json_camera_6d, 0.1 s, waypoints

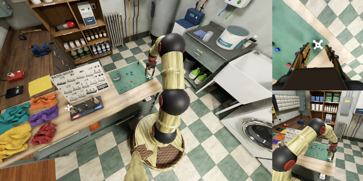R 148 -183 1021, -1 51 86, 95 27 -15, 58. Base. Camera 861, 0 -50 -87
{"arm": {"position": [0.148, -0.183, 1.021], "rotation": [0.311, -0.816, 0.488, 0.951, 0.269, -0.155], "gripper": 0.058}, "base": [0.000, 0.000, 0.000]}

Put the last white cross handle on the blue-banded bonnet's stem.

{"arm": {"position": [0.148, -0.167, 1.050], "rotation": [0.310, -0.818, 0.485, 0.951, 0.270, -0.152], "gripper": 0.058}, "base": [0.000, 0.000, -0.001]}
